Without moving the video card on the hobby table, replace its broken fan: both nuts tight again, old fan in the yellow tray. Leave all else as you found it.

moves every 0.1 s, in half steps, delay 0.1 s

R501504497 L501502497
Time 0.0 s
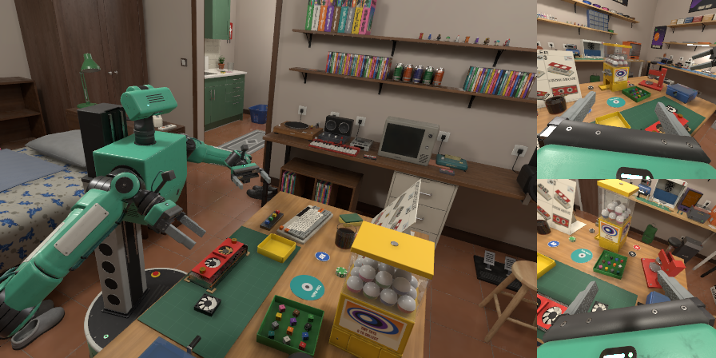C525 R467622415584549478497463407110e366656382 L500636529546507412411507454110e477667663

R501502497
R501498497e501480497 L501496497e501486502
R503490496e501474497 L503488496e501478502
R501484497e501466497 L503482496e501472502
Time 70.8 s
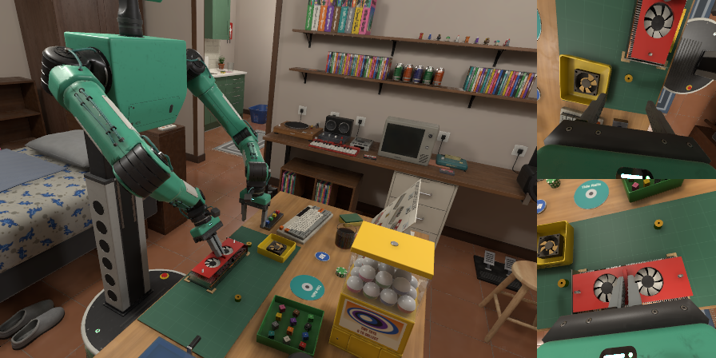C525 R475680474551582474455500411007e434579416 L499670512500600499410500544074e482615605

hold
L499502498500500500500
hold
L498500501
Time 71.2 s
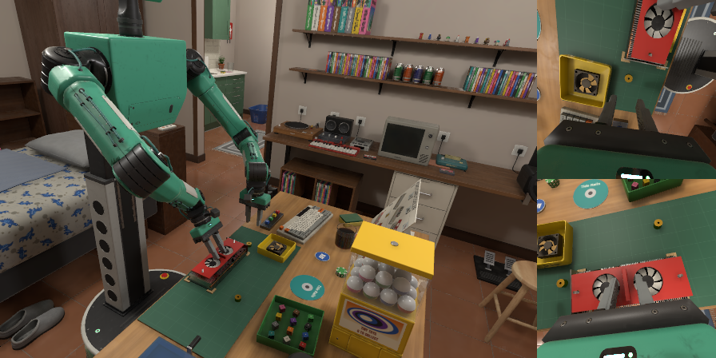C525 R475680473551582474455500411032e434579416 L499670512500600500410500544036e482615604

hold
R498488501
R498466501
R502454495494490506500
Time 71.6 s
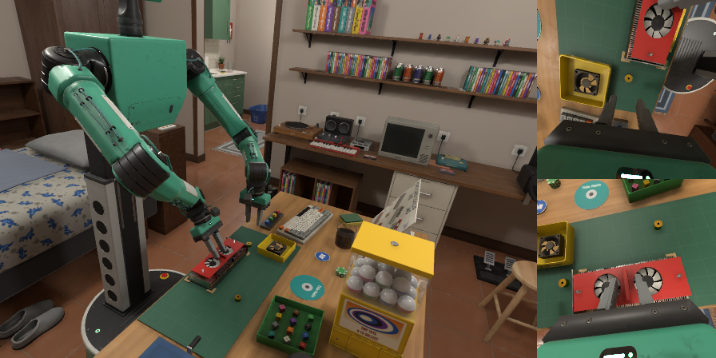C525 R475678474551582474455500411032e434578416 L499670512500600500410500544036e482615604

R504458486485470515500e526426488
R509472479476450522500e528422494
R512490473468434529500e503450480
R513502470465424533500e476484465
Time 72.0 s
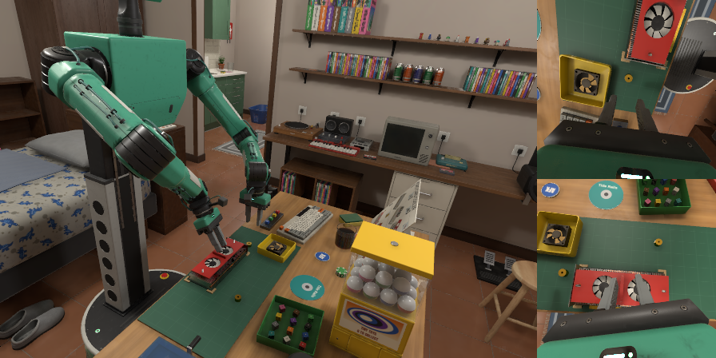C525 R476670470547585476482483403032e438566414 L499670512500600500410500544036e482615604

R514504467467420532500e467494461
R512504468469416531500e473490467
R513502470471416530500e479488475
R516504471472416529500e486482478
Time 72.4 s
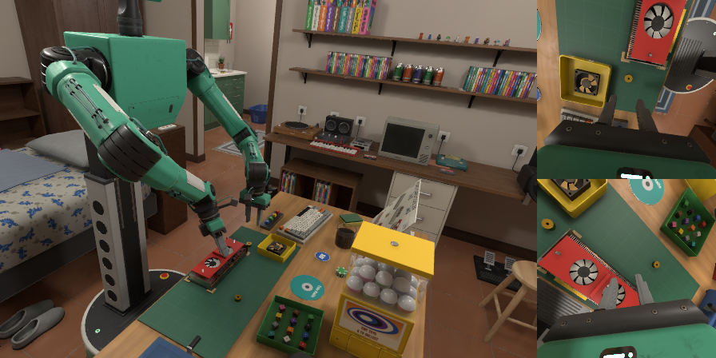C525 R480670463539590481545463419032e433565407 L499670512500600500410500544036e482615604

R516504471474414528500e490478482
R515502469476414527500e491478484
R515502469479412528500e493480488
R513504470482412526500e511462499
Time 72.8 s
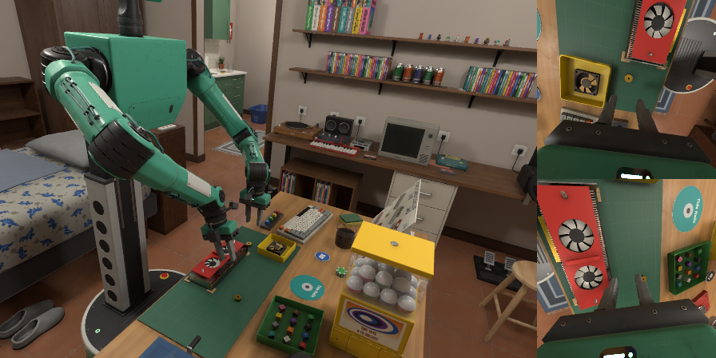C525 R483671456529594485590467471032e430562404 L499670512500600500410500544036e482615604

R514504467483410523500
R515502469485410522500
R514502472487410523500
R515502469489408522500
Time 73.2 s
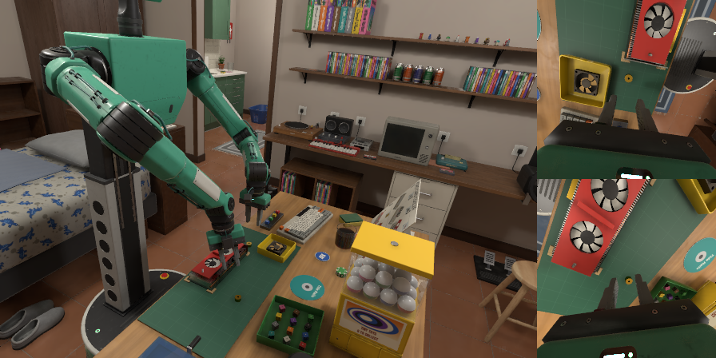C525 R487672450520598490591485538032e435553405 L499670512500600500410500544036e482615604

R513502470492412518500
R513500470495414516500
R512502473497416515500e485512485
R513502474497418515500e468542470
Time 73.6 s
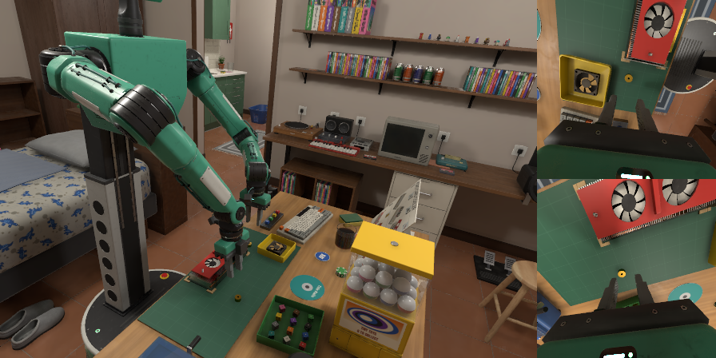C525 R490671443511599495549499587032e440545410 L499670512500600500410500544036e482615604

R509504470499414514500e455556463
R510504472502416512500e466550475
R507514480502440508500e485534492
R504522491500464504500
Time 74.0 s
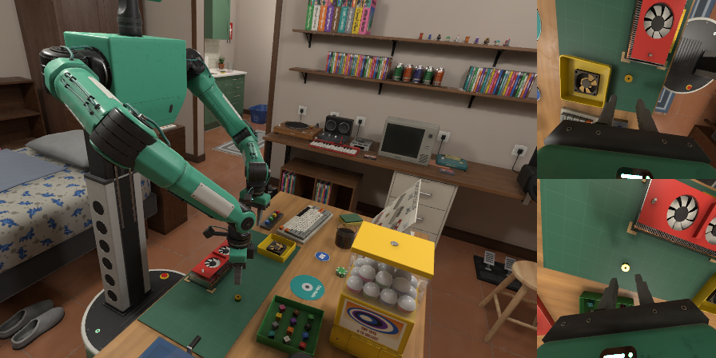C525 R493672437502600500492501600032e432555403 L499670512500600500410500544036e482615604

R501516497501484502500
R500504500500496500500
hold
L496504497500498500500
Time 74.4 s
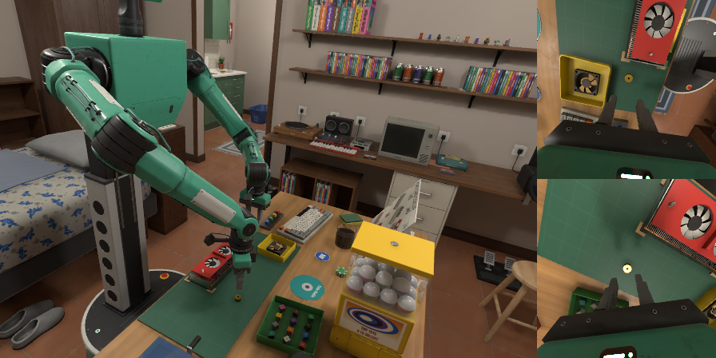C525 R493675436500600500481500598032e432559404 L499670512500600500410500544036e482615604

L492514486500484500500
L488524477500472500500
R498502501 L484526475500472500500
L487522480500478500500
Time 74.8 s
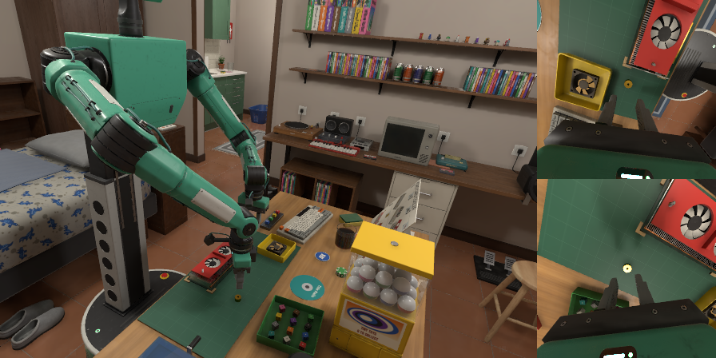C525 R493675436500600500481500598032e432559404 L497673509500600500405500531036e480617601

L494512489499486498500
hold
hold
hold
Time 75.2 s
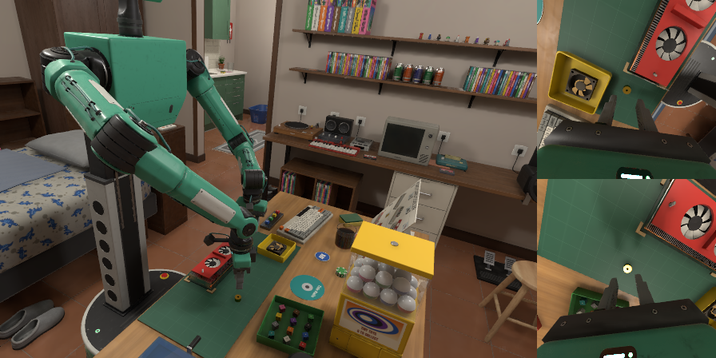C525 R493675436500600500481500598032e432559404 L497675507501600500403501523036e478620598

hold
hold
hold
R499518503500514500504 L496512502500520500500
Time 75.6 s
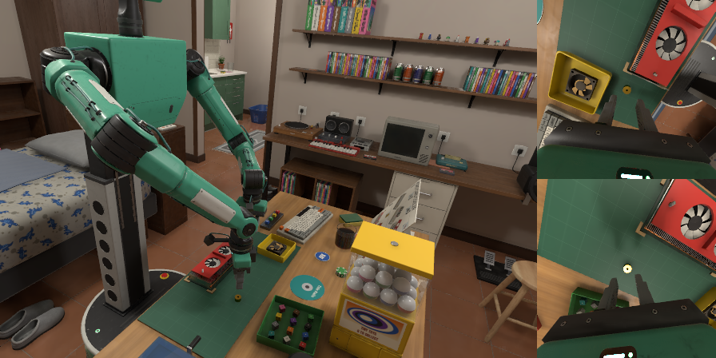C525 R493675436500600500481500598032e432559404 L497675507501600500403501523036e478620599

R500538504500524500500e496536509 L497526504500538500500
R500550504500518500500e490552510 L499544503500536500500
R498554501 L499556503500522500500
R498548501 L498554501500510500500
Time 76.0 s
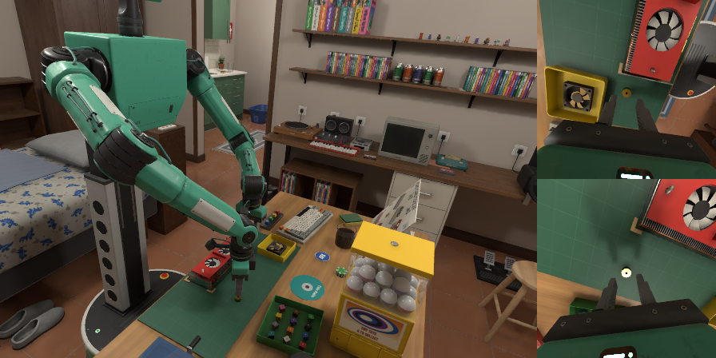C525 R494683436500600500493500600036e431566406 L496682507500600500410500544036e479619599

R498538501 L498546501e500502491
R498530501 L498538501
R498524501 L499530503
R498514501 L498516501
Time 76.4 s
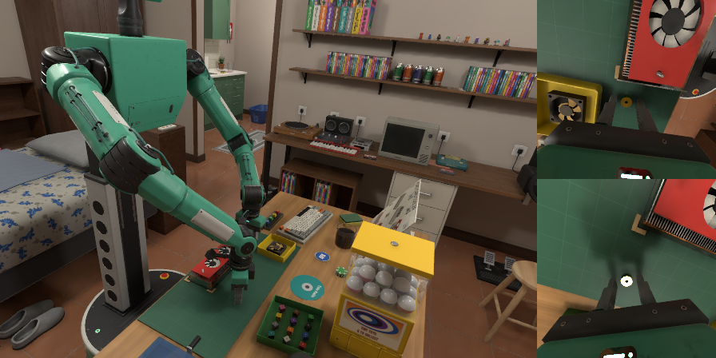C525 R494691436500600500493500600036e431573409 L496691507500600500411500546036e477620597

hold
hold
hold
hold
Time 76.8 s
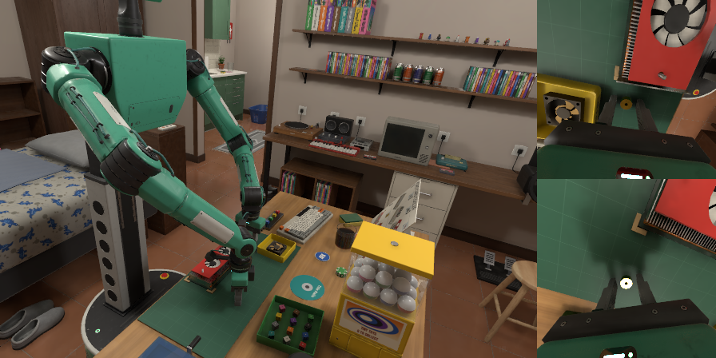C525 R493692437500600500493500600036e431574410 L496693507500600500411500546036e477620597

hold
hold
R498502501500500500464 L498502501500500500464
hold
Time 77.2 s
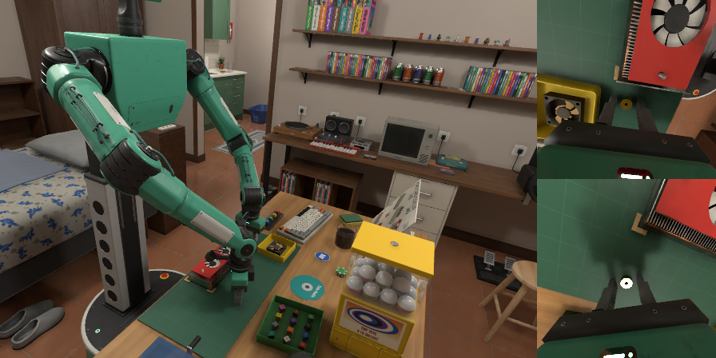C525 R493692436500600500493500600036e431574410 L496693507500600500411500546036e477620597

hold
hold
hold
hold
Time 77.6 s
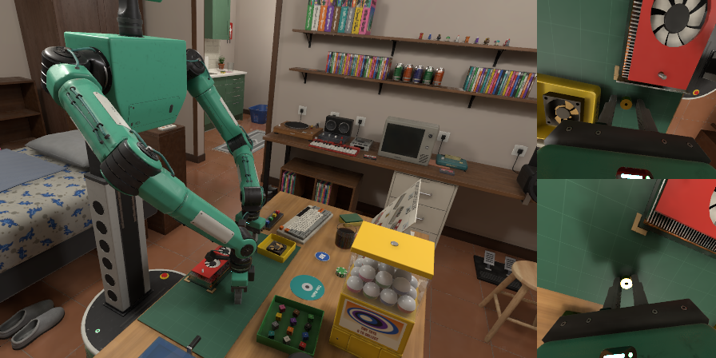C525 R493692437500600500493500600019e431574410 L496693507500600500411500546036e477620597

hold
hold
R498488501 L498492501
R498464501 L498476501
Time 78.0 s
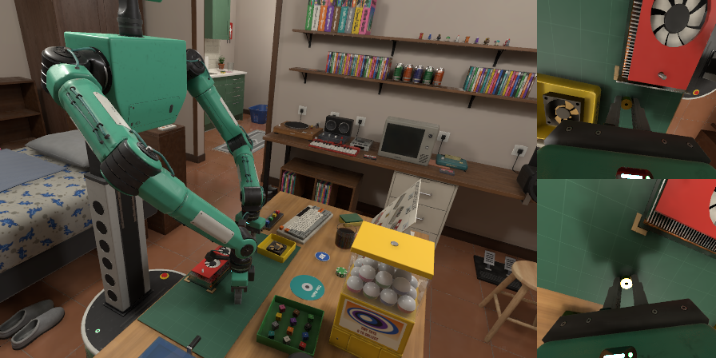C525 R493692437500600500493500600019e431574410 L496693507500600500411500546019e477620597

R498442501 L500460500
R498432501 L498450501
R495428503 L498444501
R489428506 L498444501e520484503
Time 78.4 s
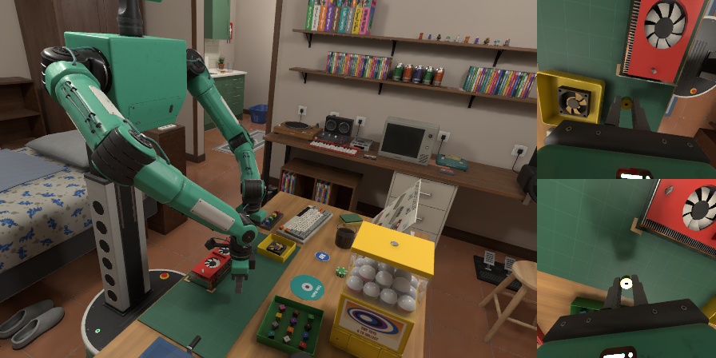C525 R493679436501600500493500600019e430566405 L496683507500600500411500546019e478619599

R471444514500498500500 L496446497e521484500
R443468529500494500500 L491448496e518488495
R424490539500492500500 L478460485
R417500543501492502500 L463476470500502500500
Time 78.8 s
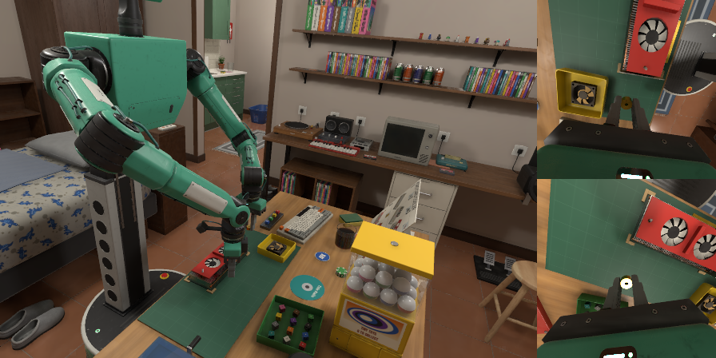C525 R485669441501600500490500599019e427557399 L495671506500600500411500546019e481617599

R416504541501492502500 L452492462500504500500
R419504540500492500500e469514481 L452500462500504500500
R432502535500492500500e470518482 L460504469500504500500
R449502528 L470504478
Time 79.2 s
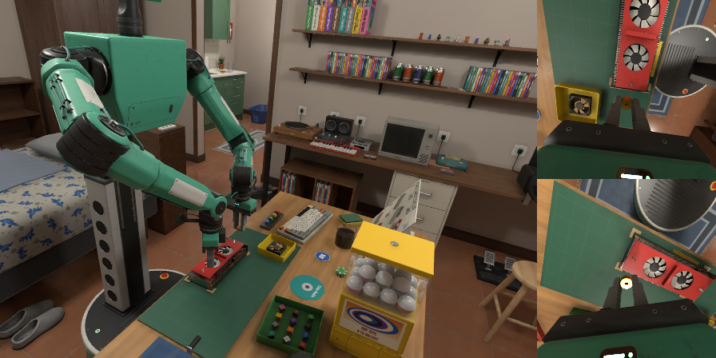C525 R468669450501600500484500599019e421557395 L485669499500600500413500549019e479619593

R469502519500496500500 L482502487
hold
L498502501
R498502501
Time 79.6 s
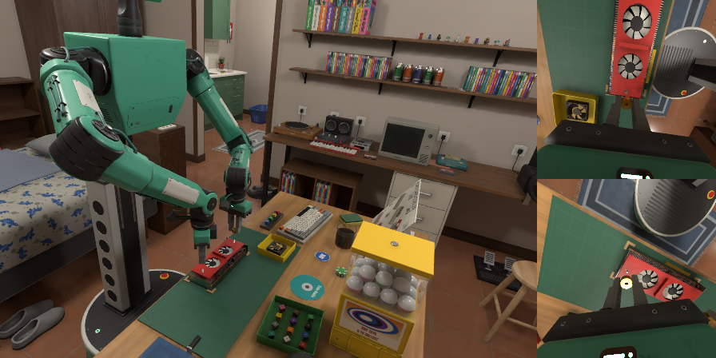C525 R462669453501600500481500598019e419559394 L482669496500600500413500549019e478620589

hold
hold
hold
hold
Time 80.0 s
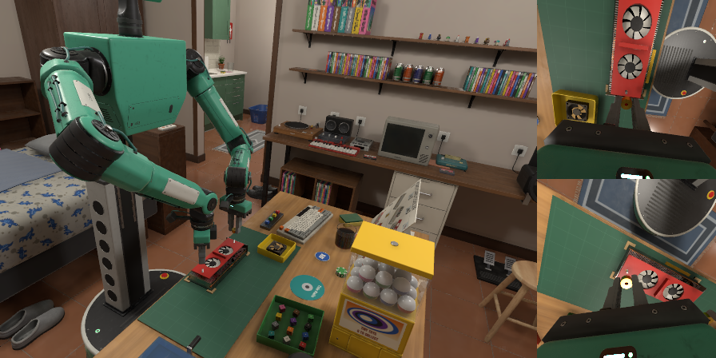C525 R462669453501600500481500598019e419559394 L482669496500600500413500549019e478620589

hold
hold
R499500503 L499502503
hold
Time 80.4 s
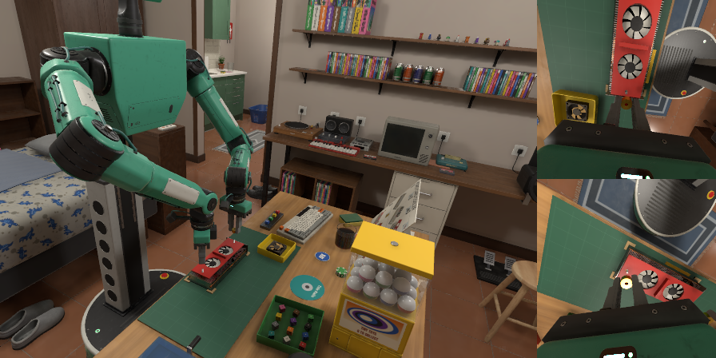C525 R462669453501600500481500598019e419559394 L482669496500600500413500549019e478620589

L499502503
hold
hold
R499520503 L499518503
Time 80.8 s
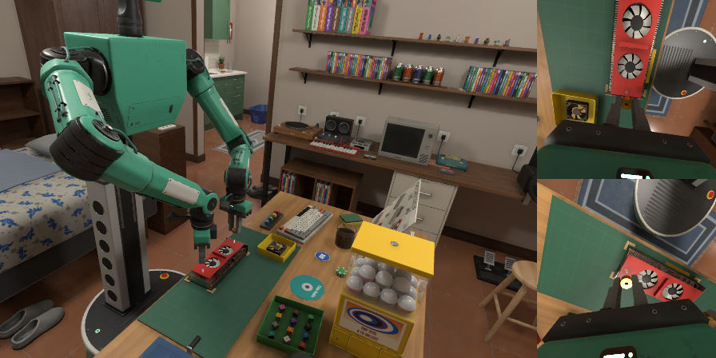C525 R462669453501600500481500598019e419559394 L482670496500600500413500549019e478620590

R500536504 L499536503
R500540504 L499540503e499500498
R501532502500500500500 L501534502
R498526501 L501524502
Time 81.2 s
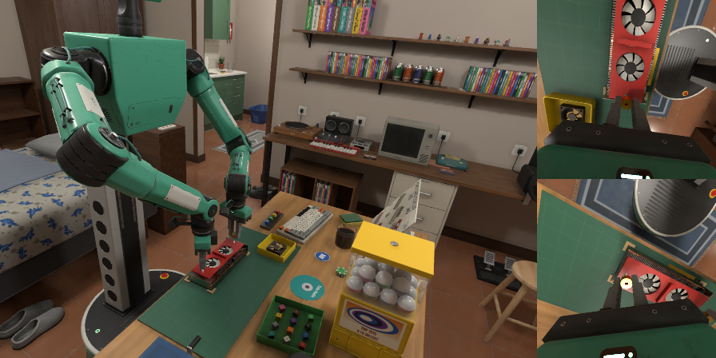C525 R463676453500600500481500598019e420563396 L483676496500600500413500549019e477621590

R498518501 L496520502
R498516501 L498516501
R499516503 L498520501
R499512503
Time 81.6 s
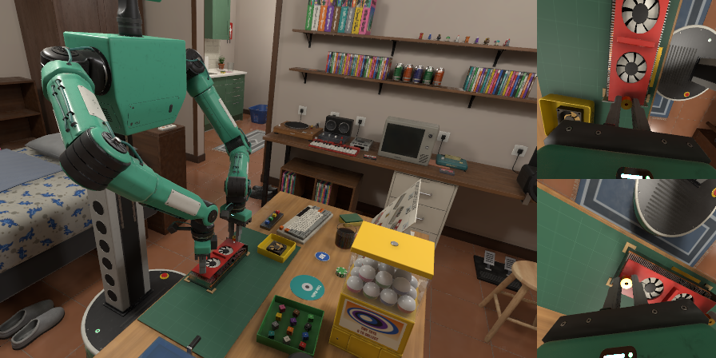C525 R463680453500600500482500598019e420566397 L483679496500600499413501549019e476621590

hold
hold
L498506501
L498496501
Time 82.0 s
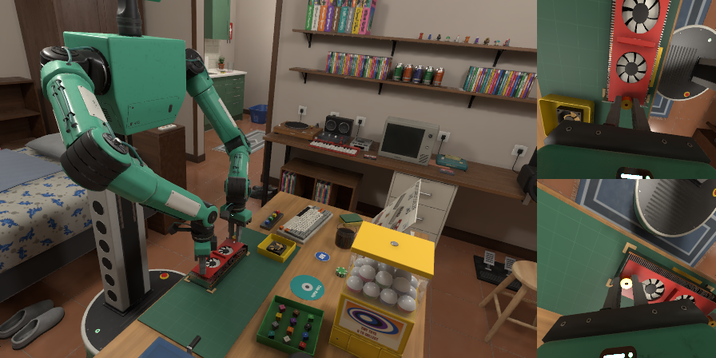C525 R463680453500600500482500598019e420566397 L483679496500600500413500549019e476621590

L498494501
L498496501
L498504501
L498512501
